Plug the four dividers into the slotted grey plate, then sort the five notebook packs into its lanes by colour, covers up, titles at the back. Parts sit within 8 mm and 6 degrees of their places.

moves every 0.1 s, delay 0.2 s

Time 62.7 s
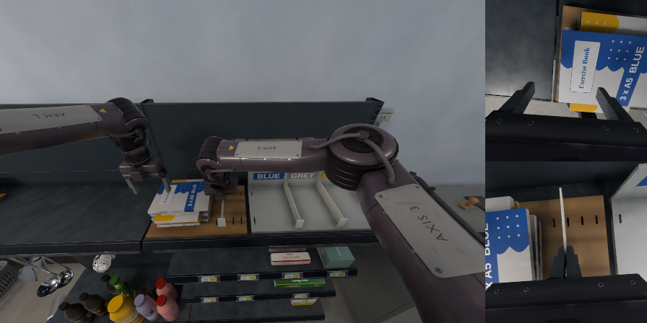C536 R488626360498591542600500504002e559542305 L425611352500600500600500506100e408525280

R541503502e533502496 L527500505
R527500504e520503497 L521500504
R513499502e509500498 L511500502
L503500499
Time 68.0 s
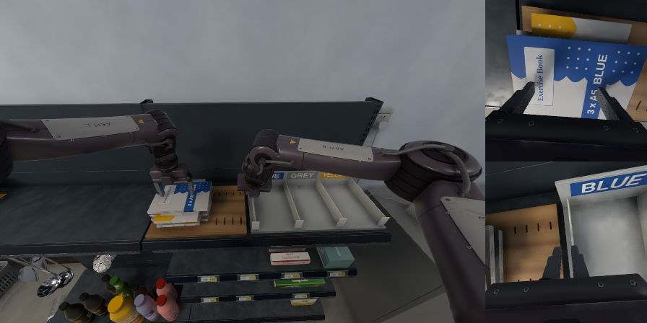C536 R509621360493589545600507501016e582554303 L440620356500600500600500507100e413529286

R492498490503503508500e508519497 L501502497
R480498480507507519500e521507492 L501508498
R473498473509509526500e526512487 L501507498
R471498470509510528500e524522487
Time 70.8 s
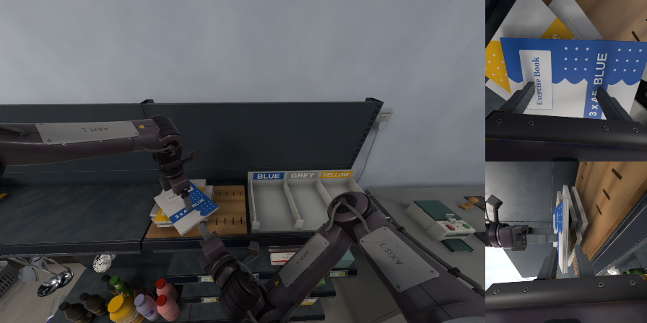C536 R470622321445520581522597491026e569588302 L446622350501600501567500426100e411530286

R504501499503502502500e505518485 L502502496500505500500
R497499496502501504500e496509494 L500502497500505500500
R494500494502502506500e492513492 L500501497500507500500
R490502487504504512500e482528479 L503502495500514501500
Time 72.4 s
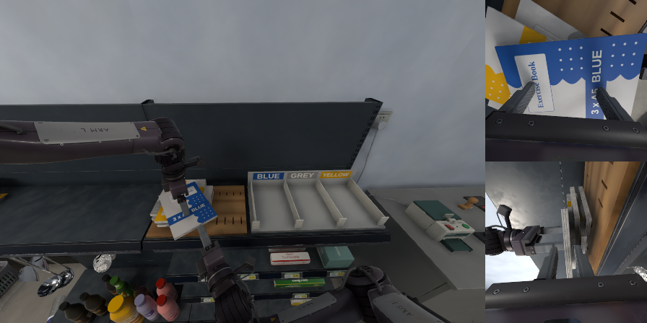C536 R469623323447499585500600501026e577617280 L448622347500600500543500410100e412528286

R490499514500499500500
R493499508
hold
hold
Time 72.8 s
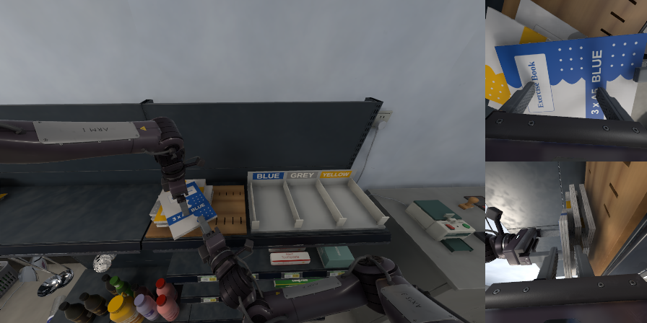C536 R466623331443500582500600500026e579613283 L448622347500600500543500410100e412527285

R501499498500500500474
hold
R501500499
hold
hold
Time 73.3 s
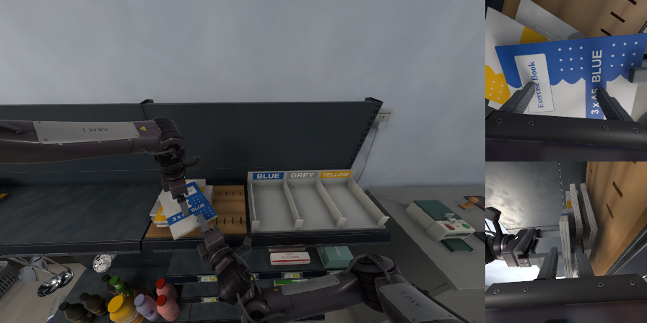C536 R466623332443500582500600500026e579613283 L448622347500600500543500410100e412527285

hold
hold
hold
L500491499
R501497499 L499481501
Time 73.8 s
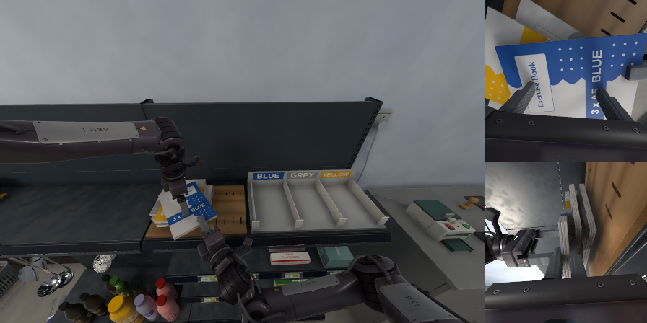C536 R466623332443500582500600500011e579613283 L448622347500600500543500410100e412527285

R504491499 L497478508
R510486499500502500500 L494480514
R527489502500507501500e510497498 L492485518
R544495504500512501500e515500492 L492490517
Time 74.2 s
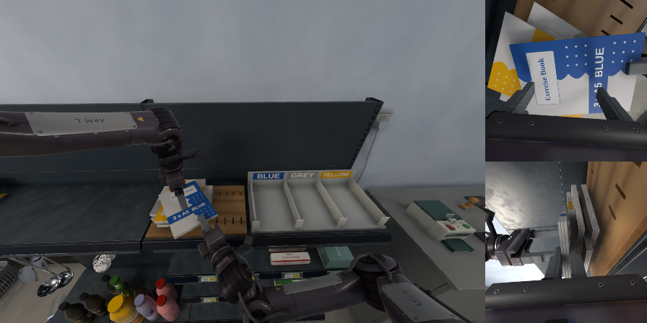C536 R467621332443501582501600499011e580613283 L447615350500600500543500410100e413525284

R553498505500514500500e520506482 L496495509
R556499505499514500500e524512470
R558499504499514500500e527515460 L500499498
R560500503500514500500e526514455
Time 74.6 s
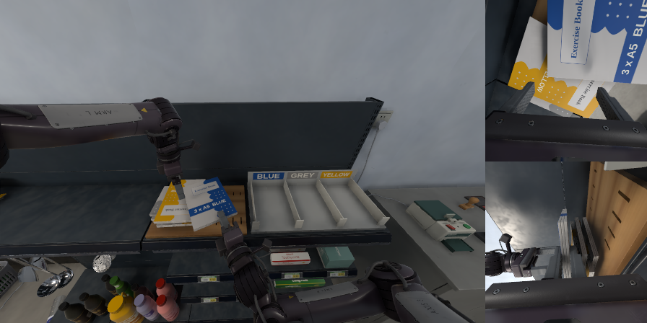C536 R489620334461504592501600496011e590615275 L443611356500600500543500410100e417524285

R562501504500514500500e526507457
R562501506500513500500e526500461
R560501506500512500500e525492471
R556502504500511500500e522490476
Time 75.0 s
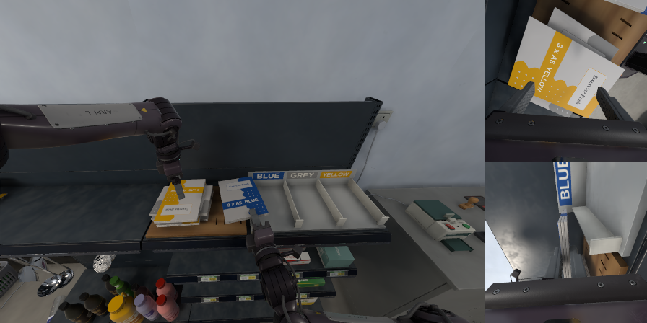C536 R516620337481506598501600494011e602618256 L443611356500600500543500410100e417524286

R544501503500509500500e516491483
R530500501500507500500e510493493
R515498500
hold
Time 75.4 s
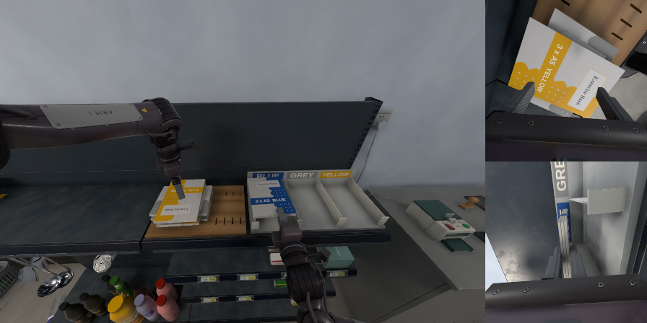C536 R536621339495508600501600492011e609614248 L443611356500600500543500410100e417524286

hold
hold
hold
R500499498502500500500
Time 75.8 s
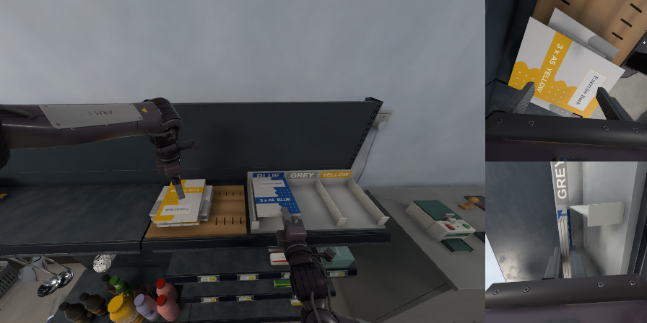C536 R537621339496508600501600492011e610613248 L443611356500600500543500410100e417524286

L499500498
hold
L499500498
hold
hold
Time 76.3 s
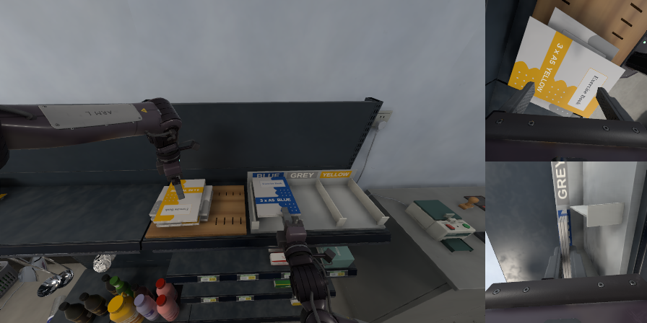C536 R537621339496507600501600493011e610613248 L443612356500600500543500410100e417524286

R499500502501500501500 L499499498500484500500
R498502506 L499499498500466500500
R499507504 L500500498500456500500
R500511500 L500500499500451500500
R500513498 L500499499500448500500e500506503
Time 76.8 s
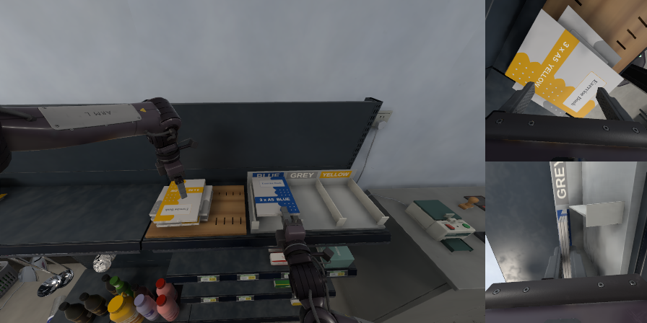C536 R537622341496507600500600493011e609614249 L443611356500600500571500429100e415527287

R500514498 L500499498500448500500e502502502
R500513498 L500499497500448500500e504500502
R500513498 L500499498500448500500
R499512499 L500499499500448500500e503501502
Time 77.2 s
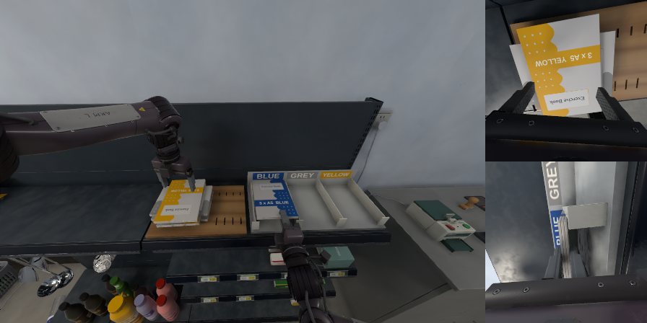C536 R537628341496507600500600493011e609615248 L443612356500600500600500490100e415529287

R499510499 L499500498500449500500
R500506499 L500499498500454500500e504499501
R500503499 L500500498500461500500
L500498498500477500500
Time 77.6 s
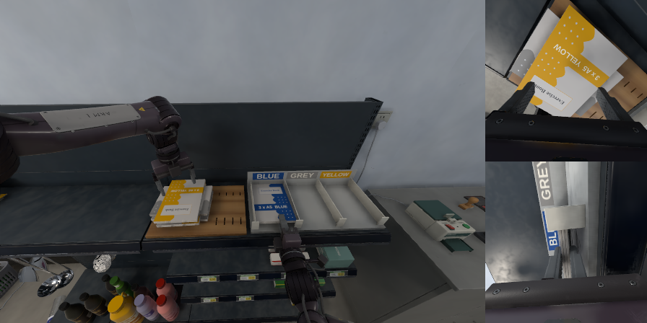C536 R537635341496507600500600493011e608616247 L443612356500600500570500571100e414529287

hold
hold
R500499498
hold
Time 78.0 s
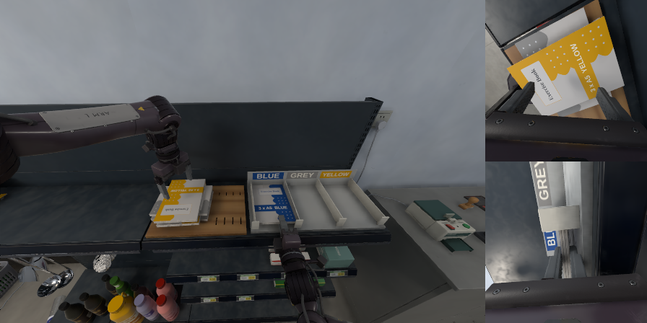C536 R537635341496507600500600493011e608616247 L443611356500600500547500588100e414529287

hold
R500500499500500500510
R500500499500500500504
hold
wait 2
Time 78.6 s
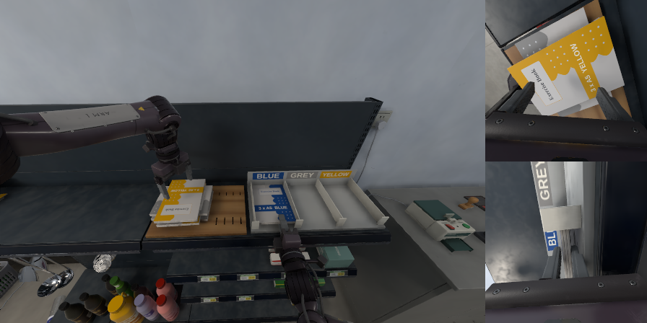C536 R537635342496507600500600493015e608616248 L443611356500600500548500588100e414529288

hold
hold
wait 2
R501501491 L501505497500491500500
R501500482 L501512495500481500500
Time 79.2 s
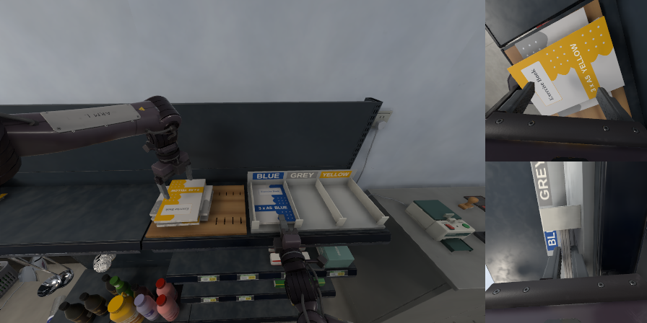C536 R537635342496507600500600493015e608616248 L443611356500600500548500588100e414529288

R500499476e500503481 L500517491500474500500
R499497474e499505476 L500519489501470500500e493509501
R496493473501499500500e499504477 L501517490501474500500e498504501
R492493475501498500511e498504480 L500514493500482500500e501505503
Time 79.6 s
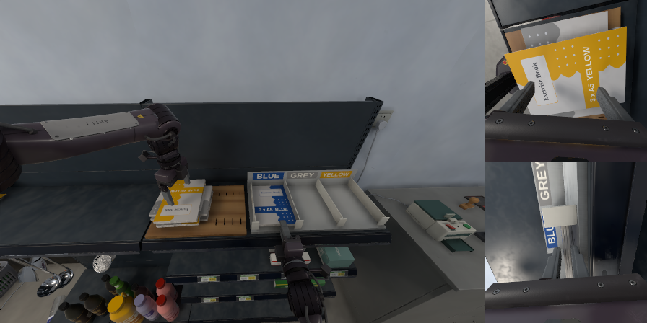C536 R537635334496507600500600493016e608616242 L443618353500600500518500598100e411533287

R486495484501497500500e495505489 L500513497500491500500
R480496492501495500500 L500513500500497500500
R476496495501494501500 L500508500
R476496495501494501500 L500502499500502500500
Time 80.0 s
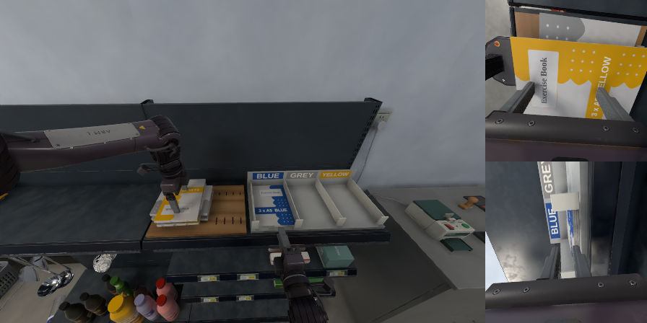C536 R531632326491506599501600494026e607619235 L443625352500600500495500600100e410535288

R476497494501494500500 L499502497500510500500
R476497494501494500500 L498502496500521500500
R476496494501494500500 L498502495500529500500
R475496494501494500500 L498502494500534500500
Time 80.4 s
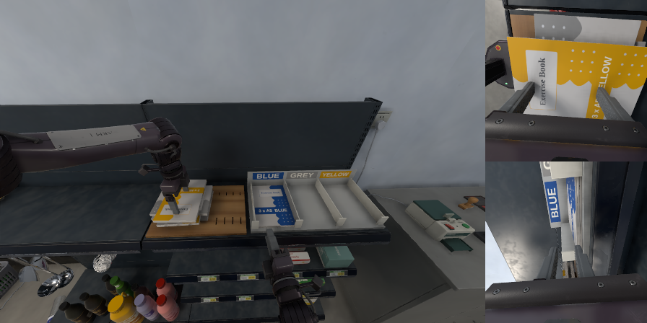C536 R520631324482504598500600496026e603621235 L443625352500600500511500599100e410535288

R476496494501494500500 L497502494500536500500e502492497
R476496494501494500500 L498502495500536500500e502493498
R477496494501494500500 L499502496500536500500e499501500
R476497494501494500500 L499502496500536500500
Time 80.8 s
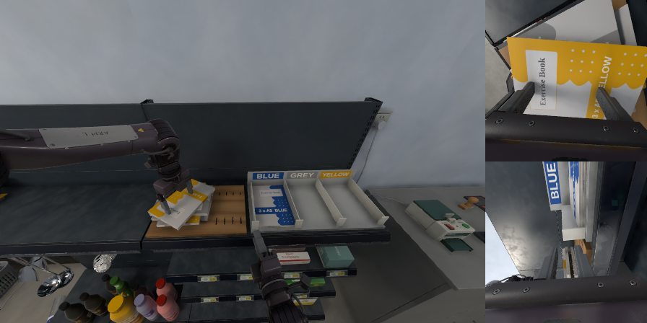C536 R510629321473503596501600497026e600624236 L442625350500600500559500581100e410531287

R476497494501494500500 L499502497500536500500e499502500
R476496493501494500500 L500502497500536500500
R476496494500494500500 L501502497500536500500
R476496494500494501500 L501502497500536500500e500502501
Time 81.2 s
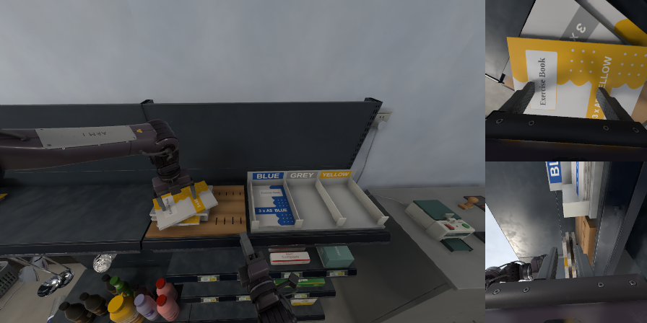C536 R500628319465502594501600499026e597626238 L442625350500600500589500545100e409532286

R477497495501495501500 L502502498500536500500
R477497496501495500500e488505509 L502502498500537500500e501502502
R478497497501496500500e487505509 L503502497500537500500e500506503
R478498498500497500500e484506507 L504502498500536500500
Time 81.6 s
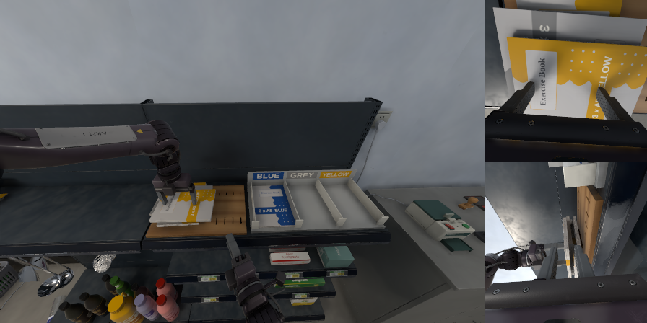C536 R489627317457500590500600500026e591629240 L443625349500600500599500486100e410531286

R478499499500498500500 L504502497500536500500
R479499500 L505502496500536500500e501503502
R479499501 L506502496500536500500e501504503
R479499503 L506502496500535500500
